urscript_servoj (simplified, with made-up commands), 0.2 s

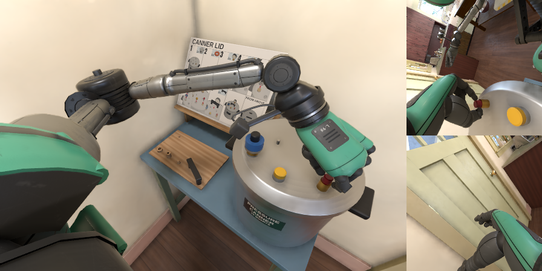R joints -35 0 41 141 31 -20 78, 365 -452 282, 96 22 -16, 23 -97 6, 96, tips 15 -12 123, 21 106 124, 4 106 125, -13 107 122, -28 104 102. L joints 82 48 -72 119 102 -59 -62, 404 1 298, 36 -23 -90, 50 87 -2, 9, tips 15 -30 124, 16 -64 126, 7 -45 63, -10 -43 56, -22 -42 51. Torso joints 248. Base. Head 38 38. Camera 120 53 606, 55 48 -68, 61 -79 -7
right: servoj([-0.6152, 0.0043, 0.7238, 2.4524, 0.5412, -0.3519, 1.3618])
right: rq_move(0)
right: set_thumb([0.015, -0.012, 0.123])
right: set_index([0.021, 0.106, 0.124])
right: set_middle([0.004, 0.106, 0.125])
right: set_ring([-0.013, 0.107, 0.122])
right: set_little([-0.028, 0.104, 0.102])
left: servoj([1.4332, 0.8408, -1.2554, 2.0851, 1.7845, -1.0371, -1.0828])
left: rq_move(232)
left: set_thumb([0.015, -0.030, 0.124])
left: set_index([0.016, -0.064, 0.126])
left: set_middle([0.007, -0.045, 0.063])
left: set_ring([-0.010, -0.043, 0.056])
left: set_little([-0.022, -0.042, 0.051])
set_torso([0.248])
set_base([0.000, 0.000, 0.0000])
set_head([0.6590, 0.6613])

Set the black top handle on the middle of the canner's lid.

left: servoj([1.4507, 0.8424, -1.2380, 2.0833, 1.8024, -1.0557, -1.0722])
left: rq_move(199)
left: set_thumb([0.016, -0.022, 0.124])
left: set_index([0.016, -0.072, 0.126])
left: set_middle([0.007, -0.044, 0.072])
left: set_ring([-0.010, -0.041, 0.062])
left: set_little([-0.021, -0.040, 0.056])
